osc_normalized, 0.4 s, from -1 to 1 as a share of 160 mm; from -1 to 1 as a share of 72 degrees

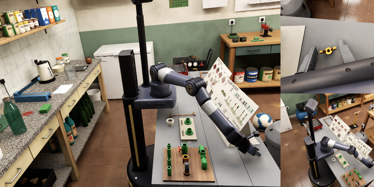R 600 -438 21, 63 31 -71, 45 -89 0, 48. Base. Camera 167 -1445 914, -16 88 -44, 99 13 -10

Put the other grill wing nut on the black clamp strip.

[0.000, 0.001, -0.005, 0.000, 0.000, 0.000, 0.86, 0.000, 0.000, 0.000]
